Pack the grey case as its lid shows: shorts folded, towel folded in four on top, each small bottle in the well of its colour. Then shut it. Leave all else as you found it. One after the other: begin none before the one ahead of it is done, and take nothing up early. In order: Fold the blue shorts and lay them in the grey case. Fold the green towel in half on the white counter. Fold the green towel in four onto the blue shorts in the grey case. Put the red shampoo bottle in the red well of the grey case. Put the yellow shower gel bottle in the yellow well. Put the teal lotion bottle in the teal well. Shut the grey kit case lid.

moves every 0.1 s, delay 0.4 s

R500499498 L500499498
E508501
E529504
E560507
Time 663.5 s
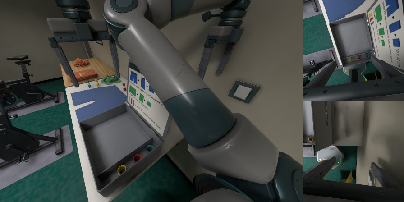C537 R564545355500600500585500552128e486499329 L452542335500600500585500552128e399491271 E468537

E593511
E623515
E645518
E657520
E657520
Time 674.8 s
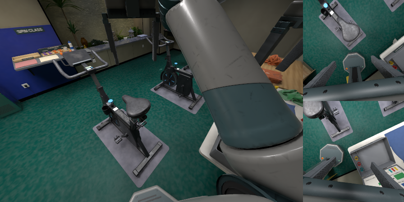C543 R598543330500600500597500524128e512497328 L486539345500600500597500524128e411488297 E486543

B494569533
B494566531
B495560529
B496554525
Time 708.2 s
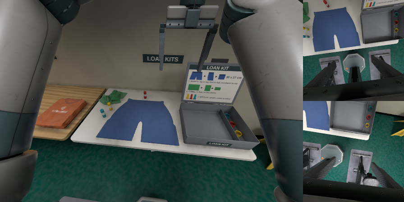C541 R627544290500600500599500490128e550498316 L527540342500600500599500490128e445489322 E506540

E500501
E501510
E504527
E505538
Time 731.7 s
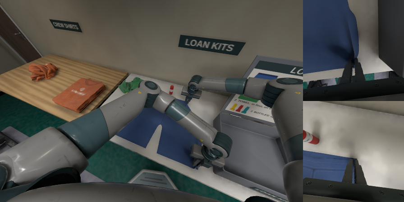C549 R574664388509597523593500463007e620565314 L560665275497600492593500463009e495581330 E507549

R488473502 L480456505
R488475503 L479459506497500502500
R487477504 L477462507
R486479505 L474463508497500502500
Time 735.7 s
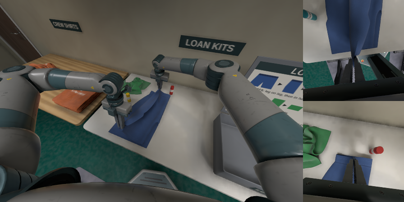C549 R517644411509597523593500463006e567560333 L456631316494599484593499462007e376562326 E507549

R489519503 L480537507503500500500
R491520503 L483538507503500500500
R492521502 L485540506503500499500
R495520502 L488539505503500499500e493514488
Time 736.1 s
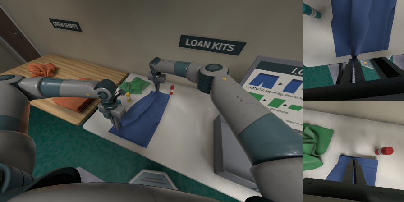C549 R512650413509597523593500463006e560564333 L448642319495599486593499462007e367567318 E507549

R497514500 L492528502
R499506500 L497514500
hold
hold
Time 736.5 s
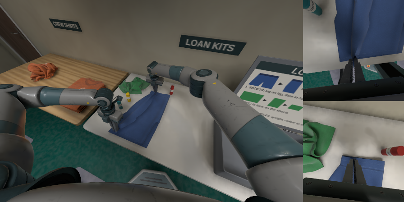C549 R509657414509597523593500463006e553570332 L442656322496599489593499462007e363573312 E507549

hold
hold
hold
R502498498 L502499499
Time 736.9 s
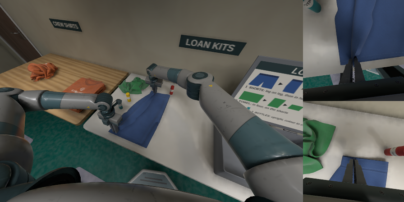C549 R509659414509597523593500463006e551571332 L441660322496599491593500462007e363574312 E507549

R503498497 L503499498
hold
hold
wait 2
R501504498 L499504497
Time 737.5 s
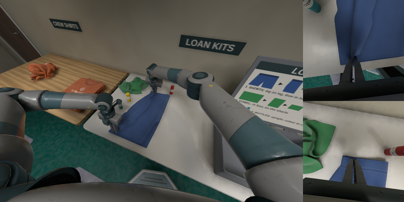C549 R509659414509597523593500463006e552571332 L442660322496599491593500462007e363574312 E507549

R501508499500500500510 L498508495500499500504
R499508499500500501505 L497508495
R497503500501500502513 L496504497500500500508
R495500500 L495501500
R495499501502500503521 L495499502500500500511
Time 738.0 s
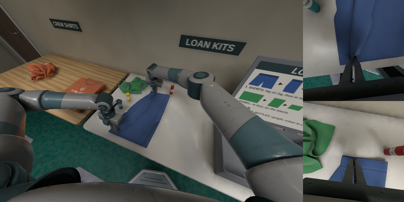C549 R509660414509597523593500463006e552572332 L441660322496599491593500462007e363574312 E507549

R495499501502500503500 L495499502
R495498501502500504500 L495499502
R492498501502500504500 L492499502
R489498503502500506500 L489499504
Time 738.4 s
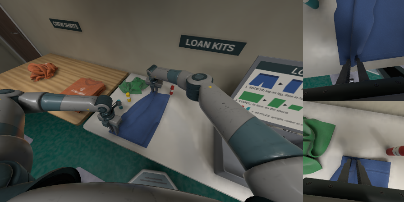C549 R508662414507597524593502463032e551573331 L440662321497599491593500462032e362575310 E507549

R487498503503500506500 L486499505
R487498504503500507500 L484500505
R487498504504500507500 L485500505
R487498504503500507500 L485500505
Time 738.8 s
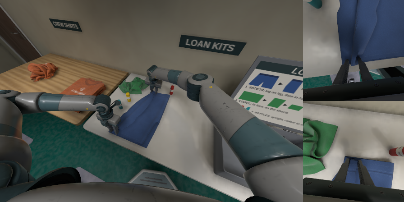C549 R506661416503597526593507463032e552573331 L437662322497599490593499463032e360574308 E507549

R487498504504500507500 L485499505
R487498504503500507500 L485499505
R487497504504500507500 L485499505
R487497504503500507500 L485500505
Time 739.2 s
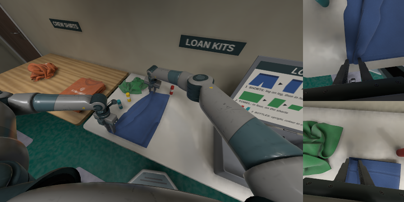C549 R501661418496596529592515463032e553574331 L432663325497599490593499463032e357572305 E507549

R487497504504500507500 L485500505
R488495503503500506506 L486497505501500500506
R494481499503500503500 L489484504
R502465494501500500510 L493469502500500500506
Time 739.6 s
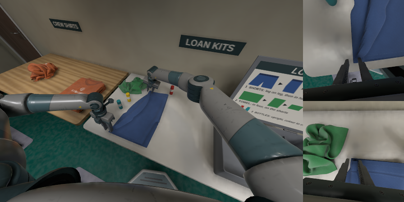C549 R496661419488594533590524464032e554575331 L427663327497599490593499463032e354571301 E507549

R508452491501500497500 L496458501
R511447490500500496506 L497454500500500501506e495479497
R510447489500500496500 L498454500
R510450490500501496500 L497457500
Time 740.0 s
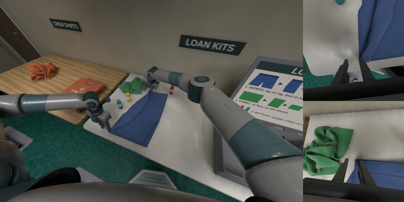C549 R493658420483592536589530464044e557573331 L422660328497600491593499463044e351568298 E507549

R507465492 L498470500
L499484499
hold
hold
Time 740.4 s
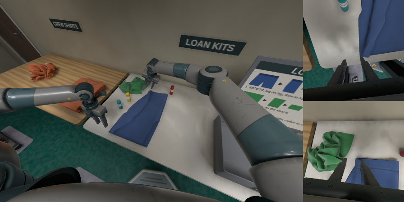C549 R496640418487592537590526464050e564560333 L421645329497600491593500463050e349561296 E507549

hold
R505498486496506501503 L509498504500494500504
R510498473492513503500 L518497509499487500509
R514498464489518504500 L525496513499482500500
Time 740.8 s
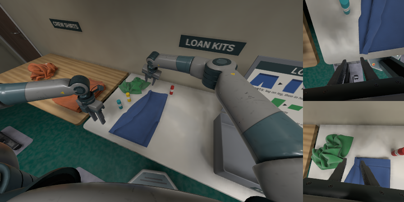C549 R497634416489592537590525464050e565557334 L420640329496600491593500463050e349560296 E507549

R516500462488519504500 L527496514499481500504
R515500462487519504500 L526496514499481500500
R515499461487520504503 L525496514499481500504
R514499460487520504500 L525496513499481500500
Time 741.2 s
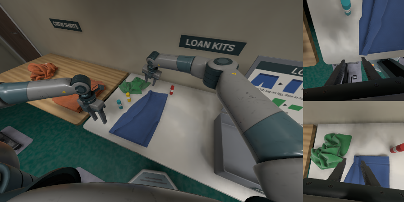C549 R499634411491594533586524455053e569556333 L424639331497599490596500471059e352560300 E507549

R514499460488520504500 L526496513499481500504
R514499461488520504500 L526496514499481500500
R514499462488520504503 L526496514499481500505
R514499462487520504500 L526496514499481499500
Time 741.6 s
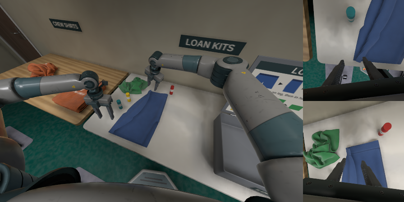C549 R502634400492597522574521436056e574555333 L431638336499599488600500491067e356561306 E507549

R513499461487519504500 L526497514499481499504e517500518
R513498461487519504500 L526497514499481500500
R511499462488519504503 L526497514499481500504
R508507467492520505500 L527504513499482500500
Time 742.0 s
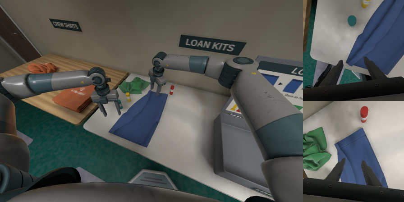C549 R507634386491599509553513416059e584556331 L440637341502599486599500516076e363563315 E507549

R504515472495521505500 L526512512499482499504
R501521476498522505500e520514492 L527519511499482499500
R499523478499522505504 L527520511500482499504
R499524479500522505500 L527520511500482499500
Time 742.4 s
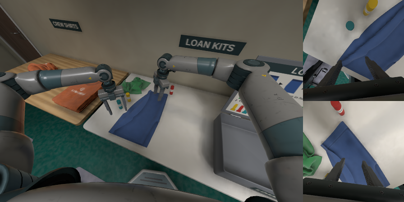C549 R511634373487599498531502405062e593557328 L449637347506599486592500539084e369563321 E507549

R499523479501522506500 L527520511500482499504
R500523479501523506500 L527520511499482498500
R500523479500523506504 L527521511499482498504
R500523479500522505500 L528520512499482499500
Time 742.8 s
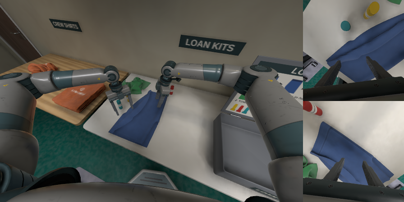C549 R511642365481598500506501400066e600562325 L458643351510599486582500557092e376568325 E507549

R499521480500521505500 L526519511499483499500
R500515485500515504500 L519513507500488499500
R500507492
hold
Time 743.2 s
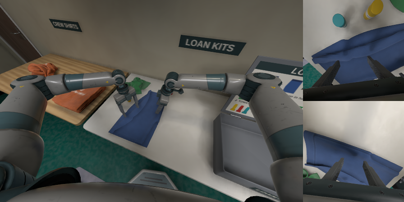C549 R511650358475597507478501402070e606569322 L467651355514598487568500574100e382573329 E507549

hold
hold
hold
hold
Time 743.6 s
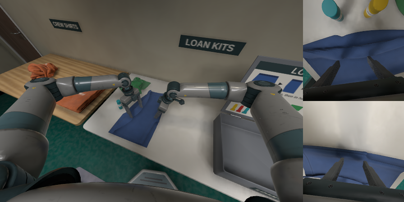C549 R510655354472596511463500407070e608573320 L473655357516598488557500582100e385576330 E507549

R500504499 L501503499
R499508500 L501507499
R498513500 L501510499
R498513500 L500511500
R498514499 L500511499
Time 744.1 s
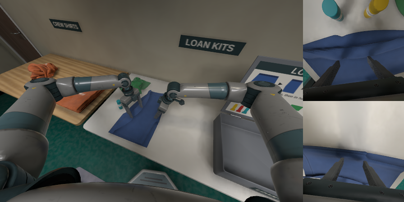C549 R510655354472596511463500407070e608574320 L473655357517598489557500582100e385576330 E507549

R498513499 L500511499
R497513500e493506502 L501511498
R497512500 L501510499
R498508500 L501507499
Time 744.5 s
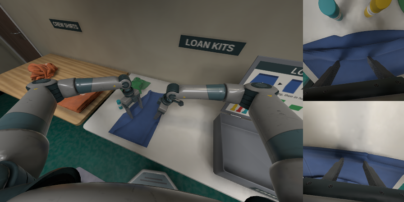C549 R510659354473596511463500407070e607577320 L473659358517598489557500582100e386578330 E507549

hold
R501503499
hold
hold
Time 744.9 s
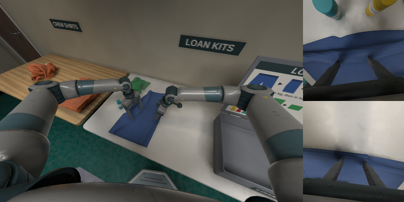C549 R509663355472596511463500407070e605578320 L473663358517598489557500582100e386580330 E507549

R501504499
L500501500
L495501501500500501500
L490501503501500502500
L485501505
L483501506502500502500e494494498
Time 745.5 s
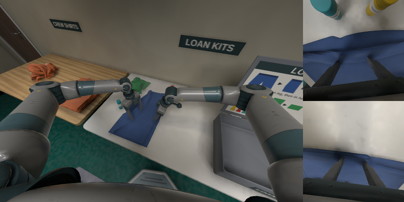C549 R509664355472596511463500407070e605578320 L473663358517598489557500582100e386580330 E507549

L482501507502500502500
L482500506502499503500
L482501506
L483501506501500503500
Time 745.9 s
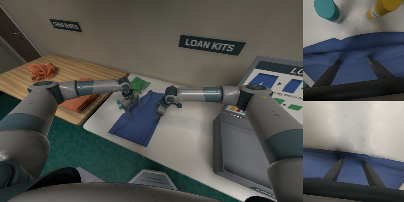C549 R509664355472595511463500407070e605578321 L470663359515598489557500582100e385580330 E507549

L482501506502500503500
L483501506502500503500
L487501503
hold
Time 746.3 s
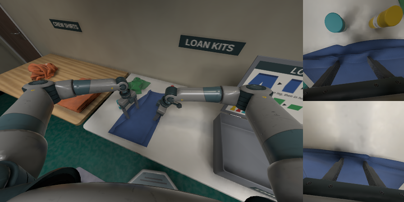C549 R509664355472595511463500407070e605578321 L464663362513599492557500582100e382578328 E507549

hold
hold
hold
L494501502501500502500
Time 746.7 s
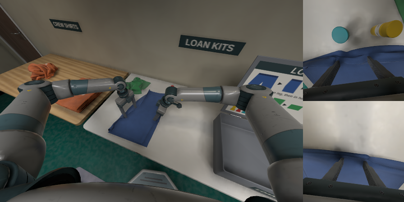C549 R509664355472595511463500407070e605578320 L459663363511599493557500582100e380577327 E507549

L489501504502500503500
L484501505502500503500
L482501506502500503500
L482502506502500504500
L482502505502500504500
L485501504502500503500
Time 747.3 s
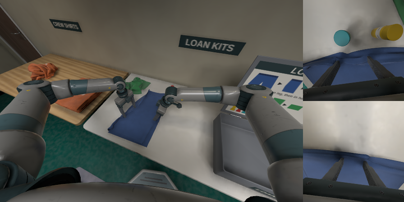C549 R509664355472595511463500407070e605578320 L457664365508599494557500582100e380576327 E507549

L486501504
L487501504
L487501504
L490495502
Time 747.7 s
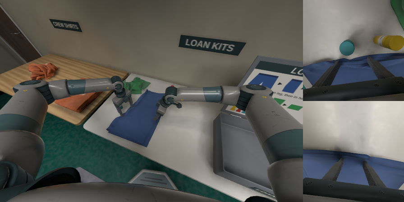C549 R509664355472595511463500407070e605578320 L451664366505600496557500582100e378576326 E507549

L495488501500501500494
L504480500
L511476500500500500490
L516474500500500500496
